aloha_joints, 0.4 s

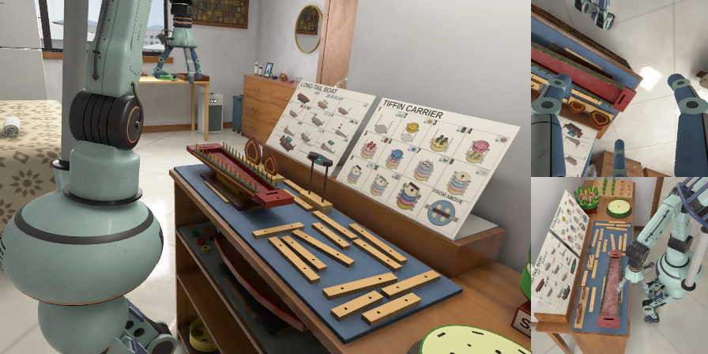R joints -56 9 91 -6 76 -33, 268 367 371, 0 0 -100, 0 100 0, 142, tips 0 -82 147, 71 41 147, -71 41 147. Torso joints 289. Base. Camera -144 -860 501, 49 80 -34, 86 -50 7
[-0.972, 0.159, 1.592, -0.104, 1.323, -0.574, 1.00, 0.000, -0.082, 0.147, 0.071, 0.041, 0.147, -0.071, 0.041, 0.147, 0.289, 0.000, 0.000, 0.000]

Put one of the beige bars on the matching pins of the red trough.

[-0.856, 0.091, 1.725, -0.097, 1.245, -0.537, 0.84, 0.000, -0.067, 0.146, 0.056, 0.033, 0.146, -0.056, 0.033, 0.146, 0.289, 0.000, 0.000, 0.000]
